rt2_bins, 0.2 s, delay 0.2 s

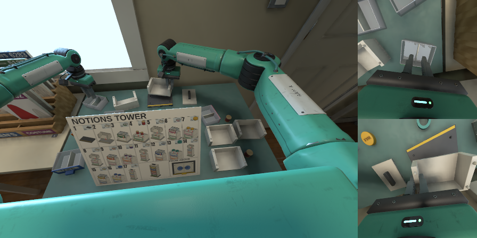R 717 -19 88, 2 0 -100, 25 97 0, 12. L 703 418 75, -9 3 -100, 37 93 -1, 23. Base. Head -6 54. Camera 129 -6 588, 58 -6 -81, -11 -99 0

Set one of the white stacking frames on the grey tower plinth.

0 129 130 126 128 128 137 240 128 128 128 128 128 128 203 128 128 128 128 128
